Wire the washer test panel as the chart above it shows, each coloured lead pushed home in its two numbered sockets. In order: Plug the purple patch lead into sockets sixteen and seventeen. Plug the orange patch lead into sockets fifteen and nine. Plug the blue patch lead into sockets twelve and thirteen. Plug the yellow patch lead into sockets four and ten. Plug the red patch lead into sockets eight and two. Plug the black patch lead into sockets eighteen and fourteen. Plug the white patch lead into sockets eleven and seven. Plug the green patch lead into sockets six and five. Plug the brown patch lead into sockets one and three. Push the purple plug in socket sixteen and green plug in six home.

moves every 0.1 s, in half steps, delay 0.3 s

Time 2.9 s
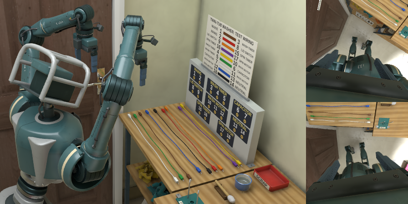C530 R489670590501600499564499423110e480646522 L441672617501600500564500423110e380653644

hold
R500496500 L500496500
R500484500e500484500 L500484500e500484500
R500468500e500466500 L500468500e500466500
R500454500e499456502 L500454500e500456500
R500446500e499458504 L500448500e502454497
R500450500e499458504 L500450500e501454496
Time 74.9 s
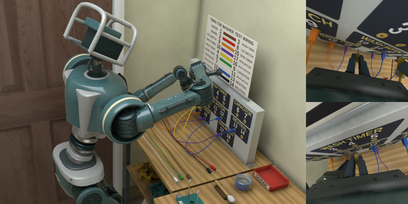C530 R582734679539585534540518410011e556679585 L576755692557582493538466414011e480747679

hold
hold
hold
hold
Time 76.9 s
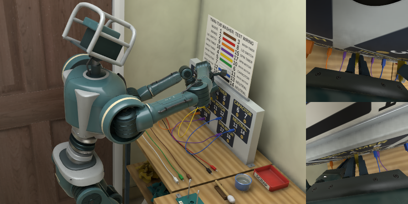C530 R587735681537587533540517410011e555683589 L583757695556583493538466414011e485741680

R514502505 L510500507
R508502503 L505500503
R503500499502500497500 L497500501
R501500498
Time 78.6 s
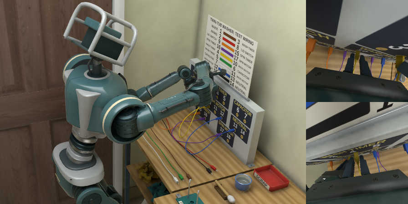C530 R586734680539586534541517410017e555681587 L580755695558582494539466414017e483744680

R490498454497520501500 L467480516507476476500
R492500455496522502500 L469480517508476474500
R493500454496522502500 L469480517508474474500
R494502452497522501500 L467482519510474475500
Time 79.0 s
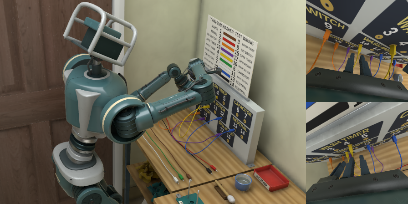C530 R580730672542586530532516407017e557676580 L570749695566575503544465417017e475752679

R495508451497524501500 L466486520508474481500
R498518447494526501500 L465492522504474488500
R504534445494532501500e502498490 L465504527498472499500
R507546441494536501500 L465512529493472507500
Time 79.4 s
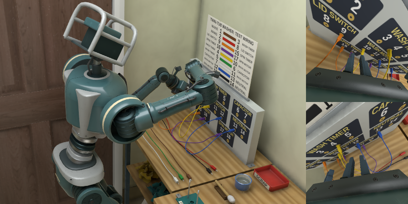C530 R578730661546587521516515402017e558673575 L563745699577560521552461424017e465760675

R509550438493536503500 L464516531491470513500
R509552438495536504500 L462516530491472513500
R507554437494538501500 L461518531491472513500
R506552439494538501500 L461518531491470513500
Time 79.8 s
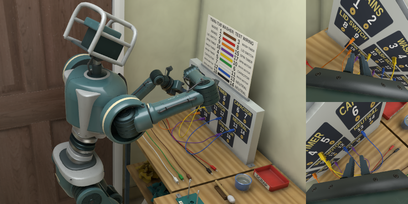C530 R579736649548587507493512401017e559673572 L555745705572559536565459437017e462763671

R506552439494538501500 L462518530493470514500
R507552437494538501500 L461518529491472516500
R506552439494536501500 L461516529490472515500
R507550441494536501500 L461516529491470513500
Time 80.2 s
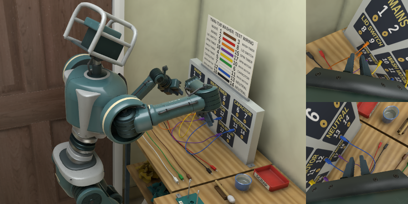C530 R581748636547588490466508406017e561677570 L547749712557568546581462455017e463763670

R505548443494536501500 L463522528492470512500
R505542447496532502500 L466528525493470510500
R505532455496526502500 L470536523498466506500
R505524462497520501500 L475546519502464504500
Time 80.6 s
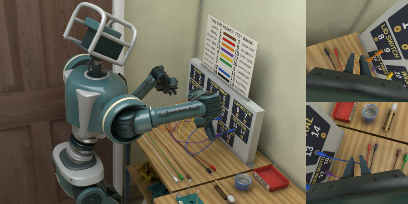C530 R582759622541587474441504419017e563683567 L538752718538577551592469477017e466761670

R504522466497518501500 L476554517503464502500
R503522468497518501500 L477554516504464501500
R501528474497516501500 L481556514504470501500e487508491
R502534480499510502500 L485554511503476499500
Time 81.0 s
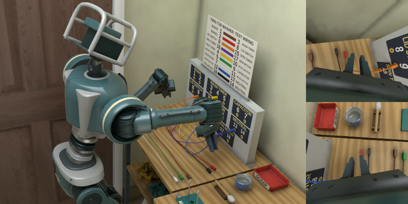C530 R583767612534587464425502433017e564688563 L532760723521580557597474502017e465762668

R501532488499506502500 L490544508500486500500
R501524496 L496530502
R500514500 L500514500500500500500
hold
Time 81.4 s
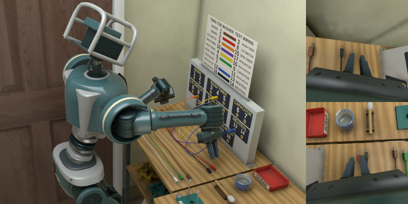C530 R584773606529587459418500442017e564691562 L527773726506578562594474523017e462764666

hold
hold
R499510502 L499512497
R497522501 L499524497
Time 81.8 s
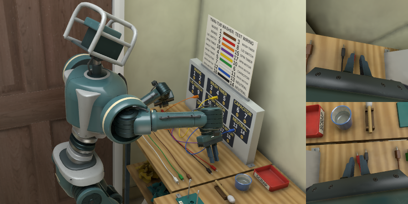C530 R584776606528587459418499443017e564693562 L527777727505578562593474525017e462765665

R497530501 L501532498
R498532499 L500532500500498500500
R498528499 L500528500
R500520500501500498500 L500520500
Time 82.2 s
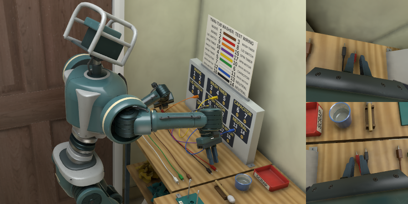C530 R583779606528587459418500443017e564695563 L527780726505578562593474525017e461765664

hold
hold
hold
R500500500500500500483 L500502500500500500483
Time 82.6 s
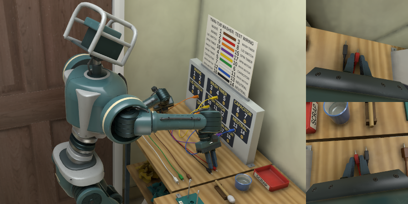C530 R583785606529587459418500443017e564698564 L527785726504578562593474526017e459766663

hold
hold
L498506499
hold
hold
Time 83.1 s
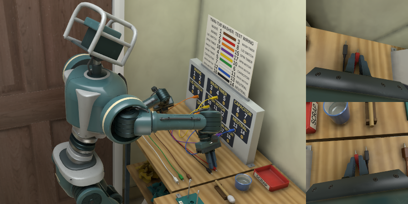C530 R583785606529587459418500443011e564698564 L527784726505578563593474526012e459766663

R499490502 L498496499
R496478502 L495484497499502502500
R480462498505494496500 L484462489502506501500
R460452491508490491500e503456468 L469450478502508501500e490504498
R440448485513486485500 L454446468501512503500e465514495
R425448485517482483500 L443448463501518503500e453516494
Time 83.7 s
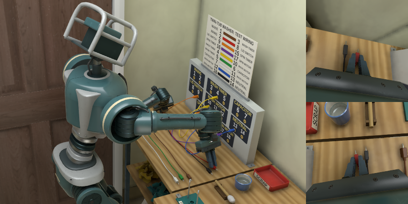C530 R583782606529587459418500443011e564697564 L527783726504578562593474526011e459766663

R427450493519480484500 L446452465502520504500e456514496
R437452510517478485500 L462458474503522507500
R460456540517476490500 L492470490503528507500
R480460571516474494500 L520476502503532507500
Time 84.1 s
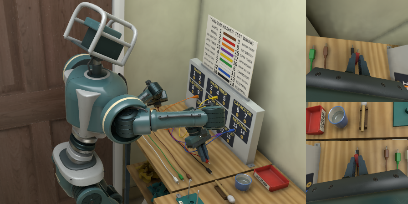C530 R571772603542586472425515435011e564687555 L517772719510578562596475516011e452769662

R493462588515472496500 L536482511503534507500
R497462593517472497500 L541484514503536507500
R496462594517472497500 L543484515503536507500
R497462595517472497500 L543484515503536507500
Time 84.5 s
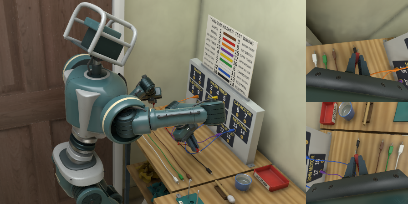C530 R561762611552585492440530426011e564682556 L515765716519577561598479496011e448769664

R497462595517472497500e492486533 L543484515503536507500
R497460595517472497500e491484530 L544484514504538505500
R494460596517470497500 L544484514504538505500
R494460596517470497500 L541484514503536507500
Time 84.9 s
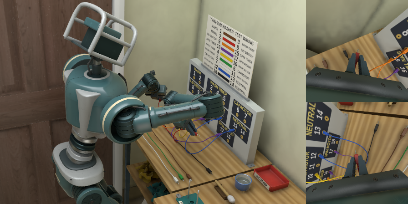C530 R560753632554583513457540419011e563679563 L524761719531577556594485469011e452767672

R496460594517472497500 L541482514503536507500
R494460593517472497500 L541484511503536507500
R492460592517472497500 L541484511503536507500
R493462595517472497500 L541484511504536505500
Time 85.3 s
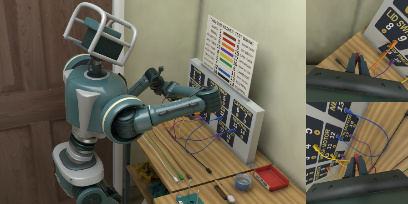C530 R559745653550579534476551417011e561677569 L533758723542578547582490444011e455763679

R496470597517472497500e489506536 L535488512504532505500
R497478603518470495500e488512542 L531492512502528504500
R498488608519468496500e487524547 L526498508502522504500
R500496609519468496500 L520502506501518503500
